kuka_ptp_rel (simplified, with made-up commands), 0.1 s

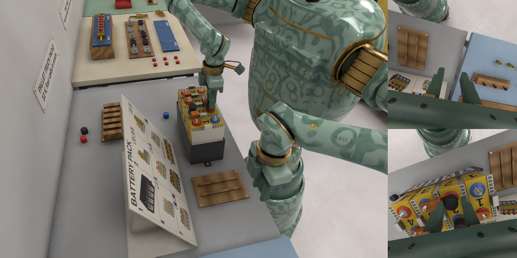R joints 113 26 -111 132 -112 83 -85, 310 -81 202, 1 0 -100, 26 96 0, 33. L joints 119 70 -118 129 121 -96 77, 364 301 216, 0 0 -100, 17 99 0, 32. Torso joints 353. Base. Camera 675 588 772, -30 -67 -68, -91 40 1

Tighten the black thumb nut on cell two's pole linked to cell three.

R: PTP_REL {A1 0.00, A2 -0.16, A3 -0.02, A4 0.04, A5 -0.09, A6 0.06, A7 0.00}
L: PTP_REL {A1 -0.01, A2 0.08, A3 0.00, A4 -0.01, A5 -0.02, A6 0.00, A7 -0.08}
